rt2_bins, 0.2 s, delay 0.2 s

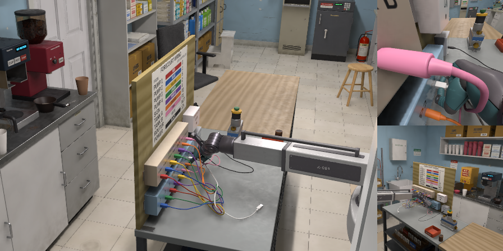R 821 -265 59, 62 3 -78, -6 -99 -9, 0, tips 13 36 104, 19 58 103, 7 32 69, -8 29 63, -17 31 56. Base. Camera 354 1509 1028, 24 -89 -40, -96 -27 2

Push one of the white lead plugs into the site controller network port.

0 127 128 128 128 127 129 255 126 122 131 127 134 130 128 128 128 130 128 129 128 128 128 128 128 128
